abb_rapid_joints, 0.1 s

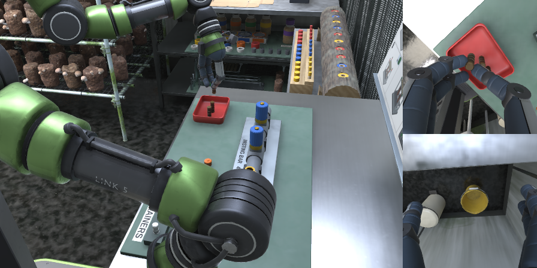R joints 5 45 31 -3 -116 -5, 624 -270 88, 0 0 -100, 100 0 0, 126, tips 0 -75 146, 12 74 147, -12 74 147. L joints 30 13 85 36 -88 106, 530 412 98, -4 4 -100, 69 -72 -5, 3, tips 0 10 145, 12 -12 146, -12 -8 145. Torso joints 829. Base. Camera 728 -549 617, -20 79 -58, 98 21 -4
T_ROB_R: MoveAbsJ [4.6,44.8,31.2,-3.3,-115.9,-5.0], vmax, fine, tool0;
T_ROB_R: g_MoveTo 126.1;
T_ROB_R: Set_thumb [0.0,-74.9,145.6];
T_ROB_R: Set_index [11.5,73.6,146.7];
T_ROB_R: Set_middle [-11.5,73.6,146.7];
T_ROB_L: MoveAbsJ [29.9,13.4,84.8,35.7,-88.3,106.1], vmax, fine, tool0;
T_ROB_L: g_MoveTo 3.0;
T_ROB_L: Set_thumb [0.0,10.4,145.1];
T_ROB_L: Set_index [11.5,-11.6,146.5];
T_ROB_L: Set_middle [-11.5,-7.8,145.0];
Set_torso [829.4];
Set_base [0.0,0.0,0.0];

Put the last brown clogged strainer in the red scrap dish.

T_ROB_L: MoveAbsJ [29.9,13.5,84.2,35.7,-87.9,105.8], vmax, fine, tool0;
T_ROB_L: g_MoveTo 0.0;
T_ROB_L: Set_thumb [0.0,6.5,143.0];
T_ROB_L: Set_index [11.5,-5.1,143.8];
T_ROB_L: Set_middle [-11.5,-7.4,144.9];
